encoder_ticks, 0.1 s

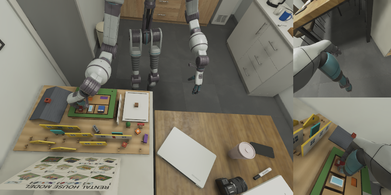R joints 13 11 17 105 -29 -107 79, 475 -540 802, 0 0 -100, -27 -96 0, 8, tips 21 37 153, 23 77 155, 9 55 79. L joints -25 28 6 109 29 -46 7, 304 390 620, -14 -9 -99, -99 -3 15, 119, tips 22 14 152, 30 -130 154, 6 -130 154. Torso joints 556. Base. Camera 964 -267 1661, -49 17 -85, 20 98 8
2194,2174,2238,3239,1723,829,2945,8,21,37,153,23,77,155,9,55,79,1763,2365,2117,3288,2377,1527,2122,119,22,14,152,30,-130,154,6,-130,154,556,0,0,2048

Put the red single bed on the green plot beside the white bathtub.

2194,2174,2238,3238,1723,830,2945,0,21,40,153,24,74,155,9,55,79,1763,2365,2117,3287,2377,1526,2123,119,22,14,152,30,-130,154,6,-130,154,556,0,0,2048
